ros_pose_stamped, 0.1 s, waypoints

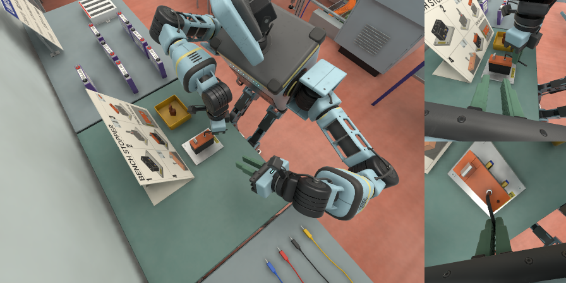R 417 83 121, 2 1 -100, -58 -81 -2, 4. L 475 262 236, 8 -86 -50, -98 1 -17, 20. Base. Camera 671 345 810, -28 -31 -91, -73 68 -1
right_pose: {position: {x: 0.4168, y: 0.0831, z: 0.1211}, orientation: {x: -0.952, y: 0.306, z: -0.007, w: 0.008}}
right_gripper: {position: 0.0039}
left_pose: {position: {x: 0.4751, y: 0.2617, z: 0.2364}, orientation: {x: 0.579, y: -0.643, z: 0.403, w: 0.298}}
left_gripper: {position: 0.0204}
base: {forward: 0.0000, left: 0.0000, turn_left: 0.000}

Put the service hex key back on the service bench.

right_pose: {position: {x: 0.4198, y: 0.0989, z: 0.1533}, orientation: {x: -0.964, y: 0.236, z: 0.003, w: 0.122}}
right_gripper: {position: 0.0000}
left_pose: {position: {x: 0.4750, y: 0.2616, z: 0.2370}, orientation: {x: 0.581, y: -0.643, z: 0.400, w: 0.298}}
base: {forward: -0.0002, left: -0.0002, turn_left: 0.000}
